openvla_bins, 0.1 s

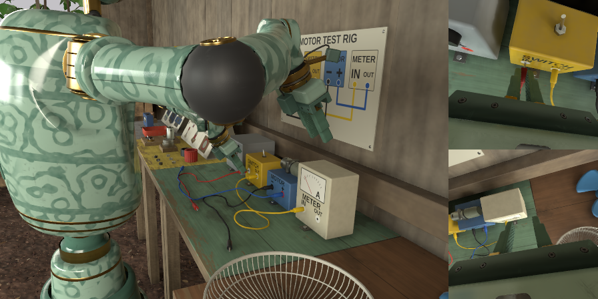R 196 -33 709, 48 78 40, 35 25 -90, 34. L 56 62 1145, 52 75 41, 37 24 -90, 10. Base. Camera 406, 0 -97 -26

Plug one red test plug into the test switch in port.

128 128 128 128 128 128 79 129 127 128 128 128 128 0 128 128 128
